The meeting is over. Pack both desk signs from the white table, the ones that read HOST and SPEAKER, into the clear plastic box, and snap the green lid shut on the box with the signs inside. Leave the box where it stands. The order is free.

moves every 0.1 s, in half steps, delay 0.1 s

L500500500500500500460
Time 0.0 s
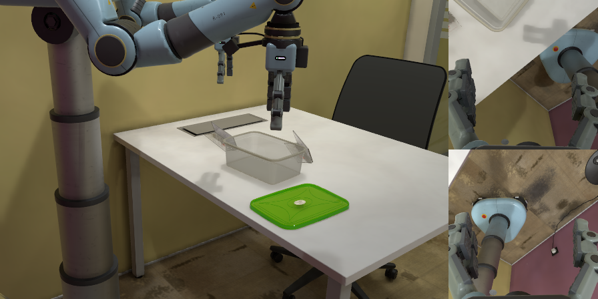C520 R524563463501600500486500401104e449533474 L499581625500600500486500401104e424532650

L500504513502504499460
L499512531504512499460
L497522558510520500460
R498498501 L495532581514528499466
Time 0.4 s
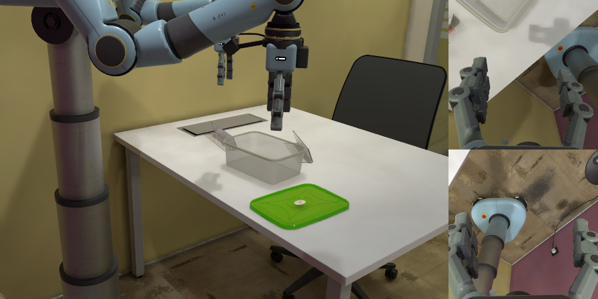C520 R524564463501600500486500401104e449533474 L498584633500600504476504403057e423529654

L494538599518534496500
L496540608519540495500
L497542612520540497500
L498544614520540497500
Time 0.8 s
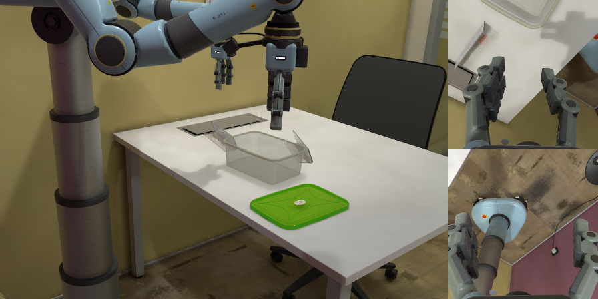C520 R523563463501600500486500401104e449533474 L498592653504599515454515413045e419521663

L496544615520540497500
L496542615519542495500
L497542612519542495500
L497542612521540494500
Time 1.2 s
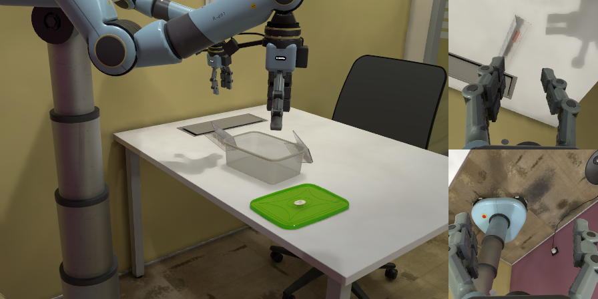C520 R524563463501600500486500401104e449533474 L497601676513596525431527432045e417515668

L496540608522538496500
L498536601519536495500
L499530580515528496500
L499522560510520497500
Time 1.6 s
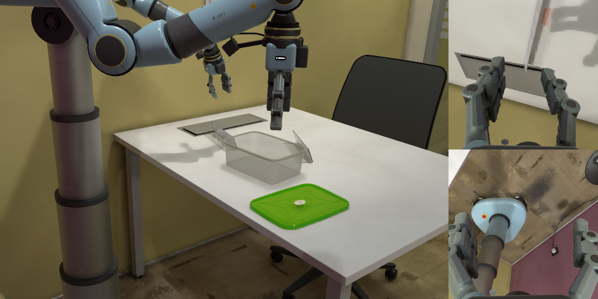C520 R524563463501600500486500401104e449533474 L496610698523592533417536457045e417515668

L499512534509512498500
L500504513504506499500
L500500500
hold
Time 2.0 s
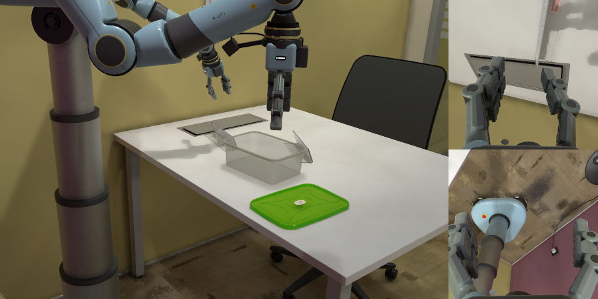C520 R524563463501600500486500401104e449533474 L496611701524591534416537461045e417515668

hold
R500504500 L500504500
R500514500e500516500 L500516500e500516500
R499530498e500532500 L500530500e498530501
R497544500e500544500 L499544498e499544498
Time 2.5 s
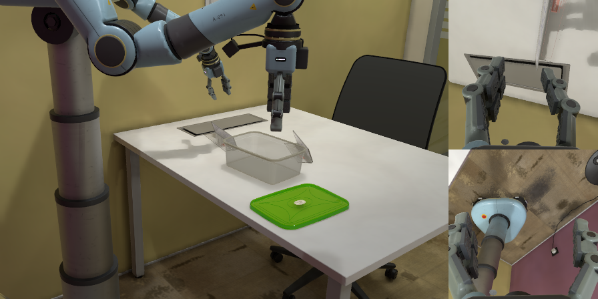C520 R524566463501600500486500401104e449536474 L496613701524591534416537461045e417519667

R500554500e497546500 L500552500e502552493
R500554500e497546500 L499554498e502552493
R500546500e498544501 L500546500e500546497
R500540500e500542500 L500540500e498540501
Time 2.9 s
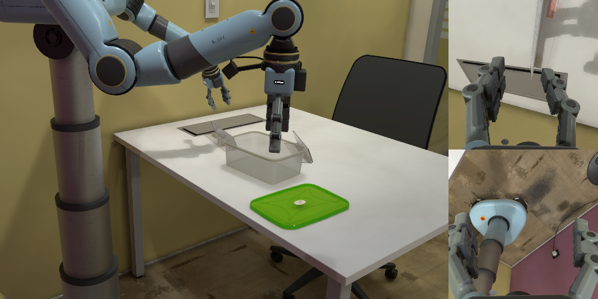C520 R524576463500600500486500401104e448546474 L496624701524591534416537461045e417529666

R500540500e500544500 L500538500e498540501
R499542498e500544500 L500542500e498542501
R499542498e500544500 L500542500e500542500
R500542500e500544500 L500542500e500542500
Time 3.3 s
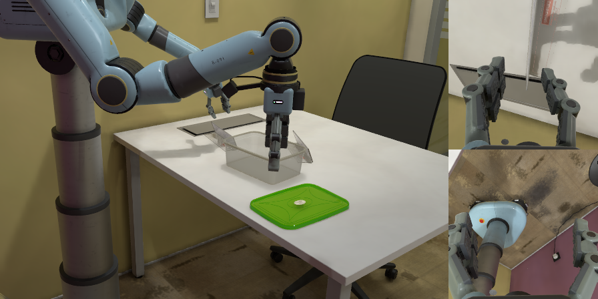C520 R524585463501600500486500401104e448555474 L496633701524591534416537461045e417538666

R500540500e500544500 L500540500e498542501
R498534501e503544500 L500536500e498536507
R500522500e503534500 L499522498e496524508
R500508500
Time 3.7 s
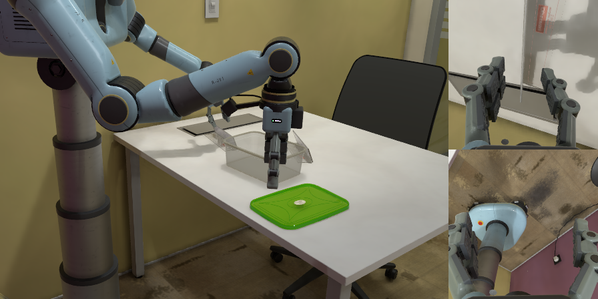C520 R523593463501600500486500401104e449563474 L496641701524591534416537461045e417545667

hold
hold
L500502500
hold
